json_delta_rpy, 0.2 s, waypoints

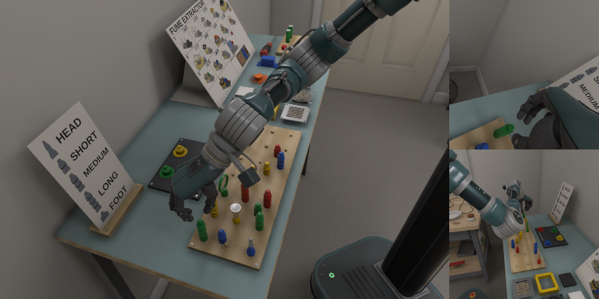R 581 -112 927, 0 -1 -100, 100 -9 0, 22, tips 16 28 125, 24 65 125, 6 65 125, -10 40 65, -21 40 59. Base. Camera 639 293 1487, -22 -69 -69, -93 36 -7

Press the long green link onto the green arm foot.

{"arm": {"position": {"x": -0.9, "y": 7.8, "z": 2.0}, "rotation": {"roll": 0.4, "pitch": 0.0, "yaw": 2.4}, "thumb": {"thumb_x": -0.1, "thumb_y": 0.1, "thumb_z": 0.0}, "index": {"index_x": 0.5, "index_y": 0.3, "index_z": -0.1}, "middle": {"middle_x": 0.0, "middle_y": -0.1, "middle_z": 0.0}, "ring": {"ring_x": -0.1, "ring_y": 0.0, "ring_z": 0.0}, "little": {"little_x": -0.4, "little_y": 0.0, "little_z": -0.6}}, "base": {"forward": -0.1, "left": 0.0, "turn_left": 0.0}}
